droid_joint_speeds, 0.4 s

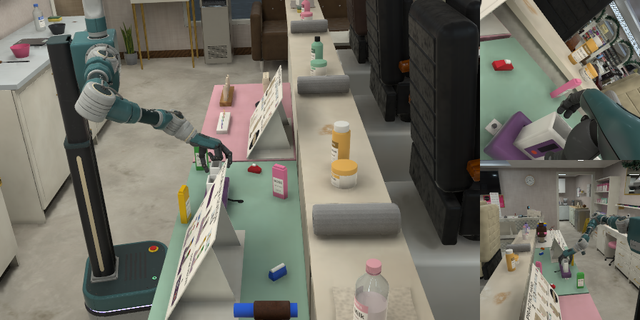R joints 63 93 -99 127 7 -50 81, 425 -391 913, 17 -23 -96, 97 -12 20, 62, tips 12 8 125, 21 85 125, 4 86 125, -10 40 66, -21 39 60. Torso joints 749. Base. Camera 275 -2109 1812, 12 88 -45, 99 -16 -5

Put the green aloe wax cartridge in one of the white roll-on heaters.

[0.05, 0.09, 0.10, 0.09, 0.18, -0.02, -0.16, 0.42, 0.008, 0.003, 0.000, 0.006, -0.006, -0.002, 0.007, -0.004, 0.000, -0.002, 0.000, 0.001, 0.000, 0.000, 0.000, 0.000, 0.000, 0.000, 0.000]
